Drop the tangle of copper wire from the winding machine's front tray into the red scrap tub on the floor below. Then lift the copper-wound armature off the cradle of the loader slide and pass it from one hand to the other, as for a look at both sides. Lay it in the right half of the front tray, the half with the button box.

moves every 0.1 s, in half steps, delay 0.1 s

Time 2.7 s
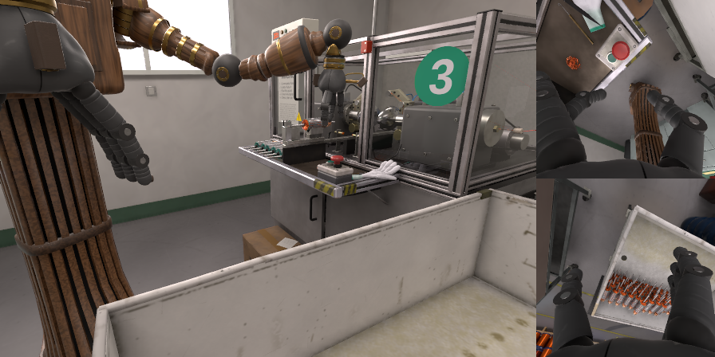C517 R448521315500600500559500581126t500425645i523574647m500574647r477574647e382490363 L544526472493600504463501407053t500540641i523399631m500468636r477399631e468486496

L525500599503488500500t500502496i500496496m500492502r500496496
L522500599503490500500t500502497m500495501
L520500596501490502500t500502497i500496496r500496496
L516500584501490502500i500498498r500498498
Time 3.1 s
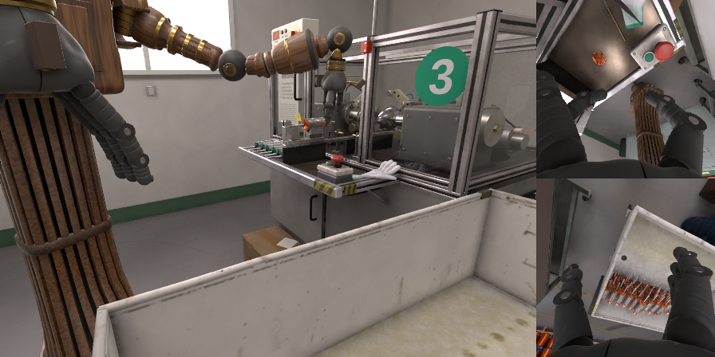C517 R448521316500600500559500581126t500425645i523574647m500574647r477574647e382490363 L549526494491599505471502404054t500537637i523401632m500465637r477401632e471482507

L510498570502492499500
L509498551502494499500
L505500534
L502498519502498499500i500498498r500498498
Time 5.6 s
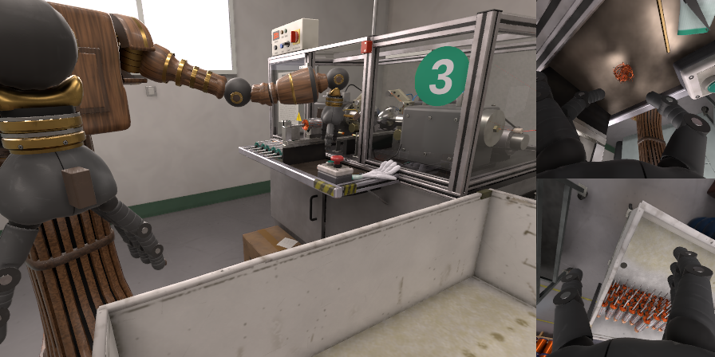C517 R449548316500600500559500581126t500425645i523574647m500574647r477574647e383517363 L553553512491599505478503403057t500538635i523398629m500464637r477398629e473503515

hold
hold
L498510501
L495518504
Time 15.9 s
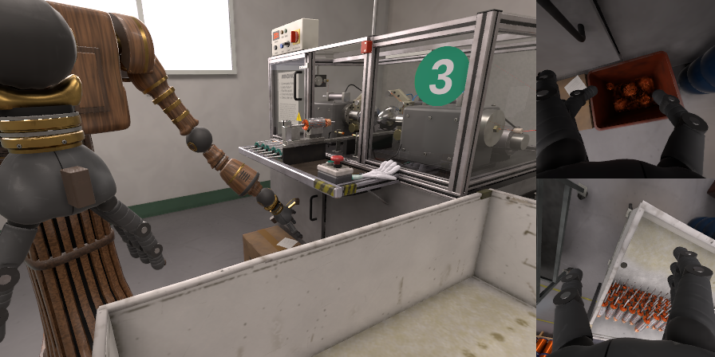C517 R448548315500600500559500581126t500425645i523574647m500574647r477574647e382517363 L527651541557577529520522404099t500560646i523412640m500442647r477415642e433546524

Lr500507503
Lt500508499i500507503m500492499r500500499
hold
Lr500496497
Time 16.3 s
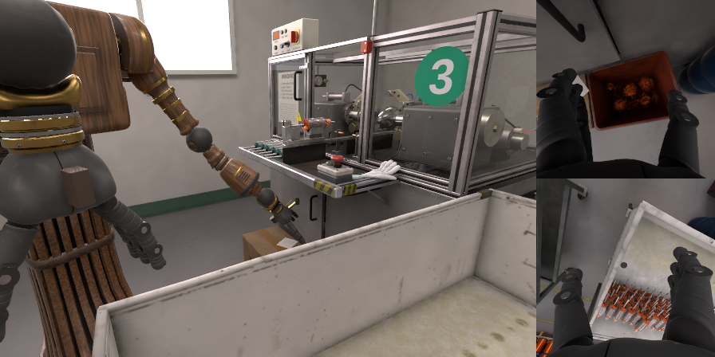C517 R448548315500600500559500581126t500425645i523574647m500574647r477574647e382517363 L527651541557577529520522404126t500575646i523425646m500428647r477427649e433546524

L498498497t500492499i500509500m500509500r500507498
L493494490t500488500i500512500m500512500r500511498
L481486479i500511499m500511499
L472476466500498500500t500491499i500511499m500510499r500505497
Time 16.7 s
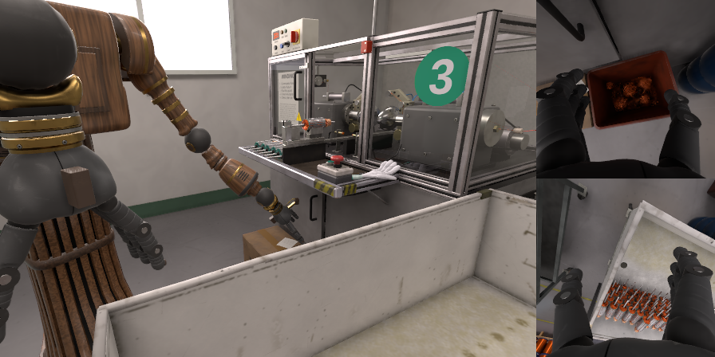C517 R448548315500600500559500581126t500425645i523574647m500574647r477574647e382517363 L526649539557577529520522404109t500565646i523437647m500438647r477438648e429547527

L461466452498498501500t500493500i500512500m500511500r500508499
L451456439500498503500t500493499i500513500m500513500r500510499
L445448434498498504500t500493499i500513500m500513500r500511499
L445442434497498502500t500493499i500511500m500511500r500512500
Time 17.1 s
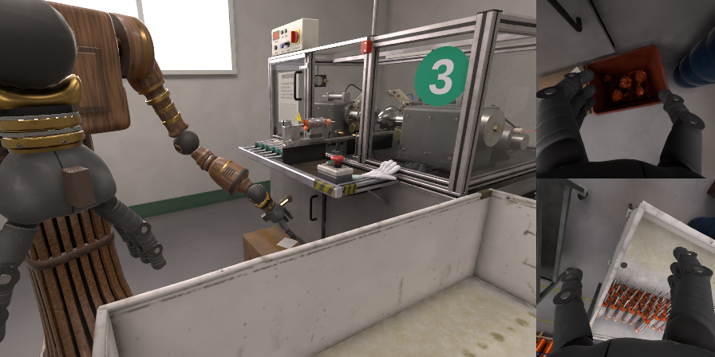C517 R448548315500600500559500581126t500425645i523574647m500574647r477574647e383517363 L517642528555578530521522405090t500558645i523450646m500450646r477447647e418549533

L446436435497498502500t500492500i500505500m500505500r500506500
L448430439498498504500t500491500i500504500m500503500r500506500
L454424442496498505500t500490500i500502500r500505500
L460418447495496504500t500498500i500503500m500503500r500503500
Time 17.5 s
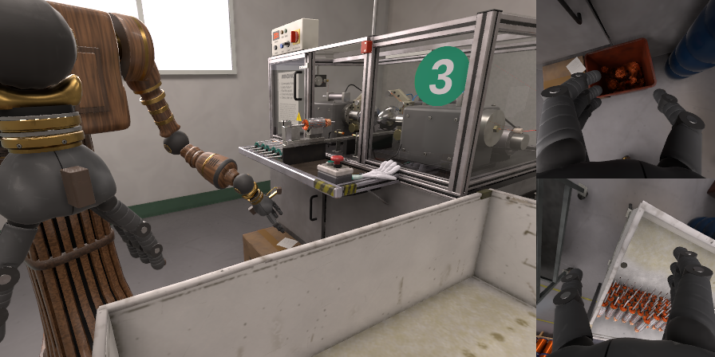C517 R448548315500600500559500581126t500425645i523574647m500574647r477574647e383517363 L505627514553580529522520405074t500550645i523458646m500458646r477456646e406550539

L468412451495496504500t500489500i500508500m500508500r500508500
L476408455495496506500t500496500i500500501m500501500r500501500
L485404461493496508500i500498500m500498500
L493400465493496508500
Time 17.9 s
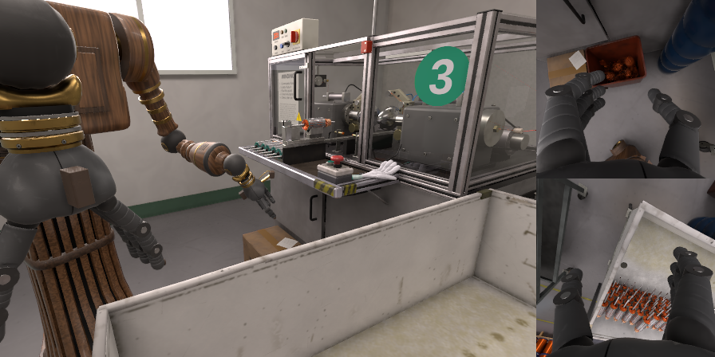C517 R448548315500600500559500581126t500425645i523574647m500574647r477574647e383517363 L497605503548584527524517404064t500543645i523461647m500461646r477460646e404549543

L503396470495494506500m500498500
L509394476495494506500
L517394480493494508500
L525396483493496508500
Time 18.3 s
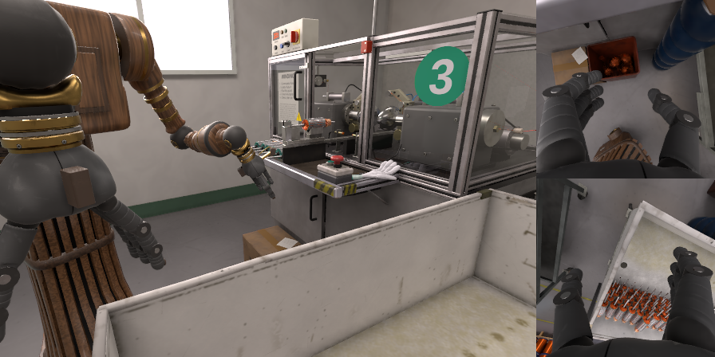C517 R448548315500600500559500581126t500425645i523574647m500574647r477574647e382517363 L498582497543587524527514405066t500543645i523459646m500459646r477459646e416545545

L534400489492496506500
L540402497494496505500
L548404504495494506500
L553406507493496508500
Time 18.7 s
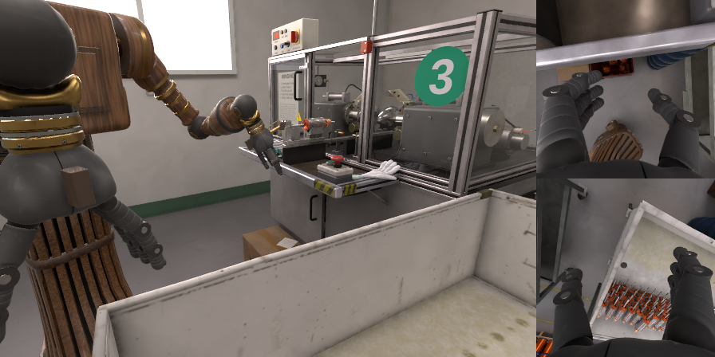C517 R448548315500600500559500581126t500425645i523574647m500574647r477574647e382517363 L506561496538590522530510405066t500543645i523459646m500459646r477459646e434534548

L556408515492496506500
L559410521494496505500
L559414528492496506500
L558416534492496506500
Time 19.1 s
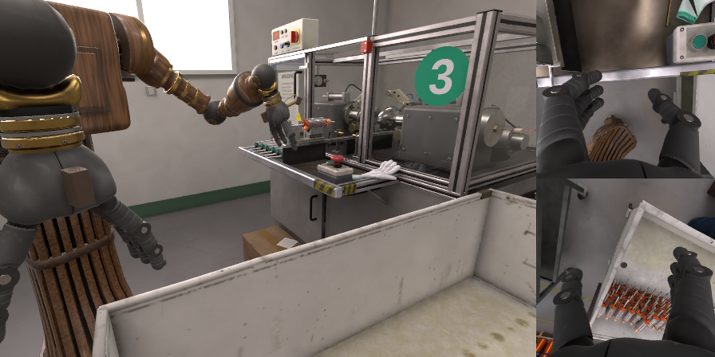C517 R448548315500600500559500581126t500425645i523574647m500574647r477574647e382517363 L519541500533593517532506405066t500543645i523459646m500459646r477459646e448519551

L559420541492496506500
L557426549490494507500
L553434560490494507500
L549442571492494509500
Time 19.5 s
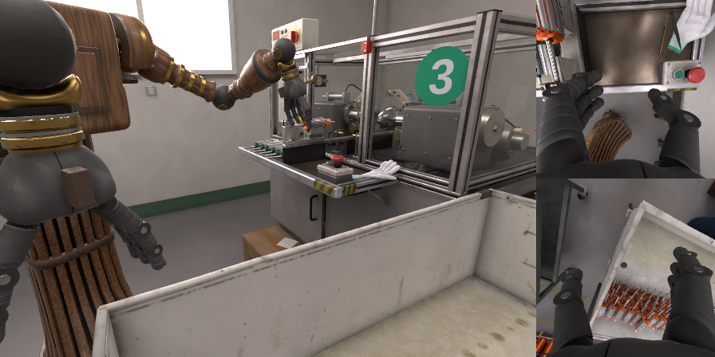C517 R448548315500600500559500581126t500425645i523574647m500574647r477574647e382517363 L530527509527595513535502406066t500543645i523459646m500459646r477459646e455509552

L544454582493492510500
L540468590493492510500
L534482595493492510500
L528494597494492512500
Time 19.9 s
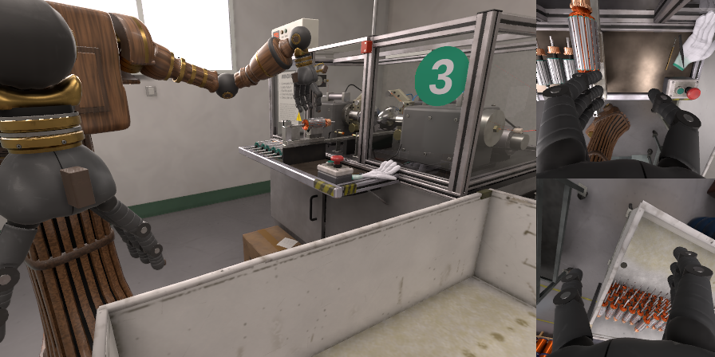C517 R448548315500600500559500581126t500425645i523574647m500574647r477574647e382517363 L541518530517598507541500409066t500543645i523459646m500459646r477459646e458496556

L522500589494494512500
L516504574496494511500
L509506556498494507500
L505506536501496504500
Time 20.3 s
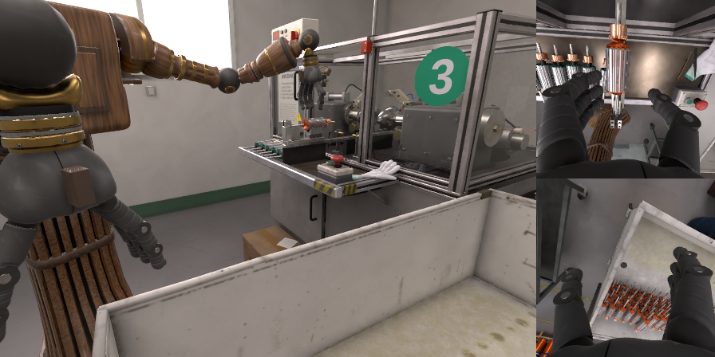C517 R448548315500600500559500581126t500425645i523574647m500574647r477574647e382517363 L544519546509600503545499411066t500543645i523459646m500459646r477459646e460492555

L502502519501498502500
L500500507
hold
hold
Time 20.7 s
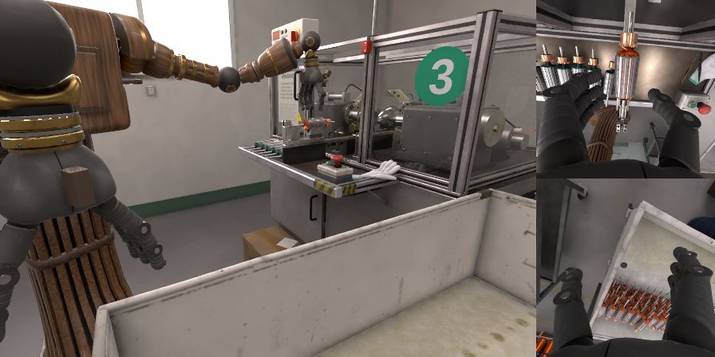C517 R448548315500600500559500581126t500425645i523574647m500574647r477574647e382517363 L545519549508600504546500411066t500543645i523459646m500459646r477459646e460492555

hold
L500508500498500501500t500498500i500501500m500501500r500501500
L501518502498500504500t500492499i500504500m500504500r500504500
L504532502498500507500t500497500i500502500m500502500r500502500
L507544502496500508500t500491499i500505500m500505500r500505500
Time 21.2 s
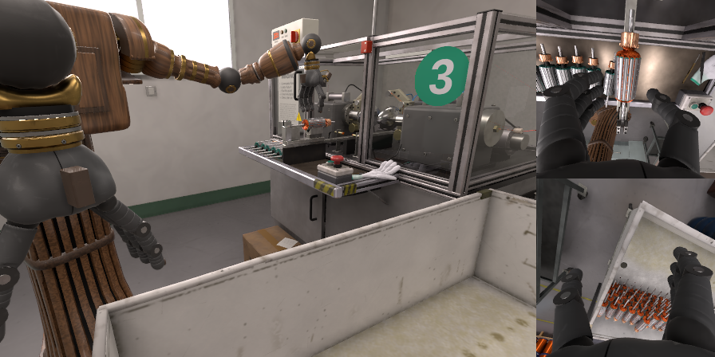C517 R448548315500600500559500581126t500425645i523574647m500574647r477574647e382517363 L545522549506600503546500411060t500539645i523461646m500461646r477461646e461493554

L505550504496500508500t500502500i500500501m500499500r500499500
L504550502496500505500i500499500m500499500r500499500
L502540503
L501528502500500503500
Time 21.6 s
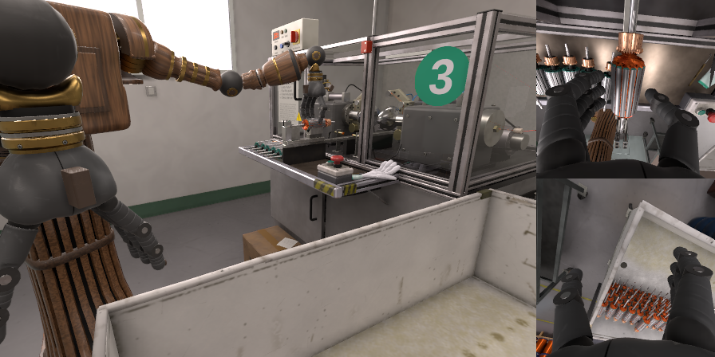C517 R448548315500600500559500581126t500425645i523574647m500574647r477574647e382517363 L546534550501600500546500411060t500539645i523461647m500462646r477461646e462496550

L500518500
L499510498
hold
hold
